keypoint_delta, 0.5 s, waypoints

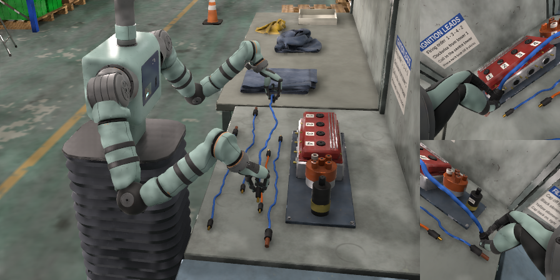R 110 773 1221, 4 97 24, 99 0 -17, 3, tips 14 28 104, 15 51 105, 5 38 52. L 220 732 1826, -4 97 -23, -99 0 16, 5, tips 13 -27 104, 13 -52 105, 5 -37 53. Base. Camera 1729, -2 45 89, 100 4 0

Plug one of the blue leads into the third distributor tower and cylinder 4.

R499477488517462578508462580t501514495i501486495m500500500 L501514508492464418483464420t501488496i502512495m500500500 B500500500
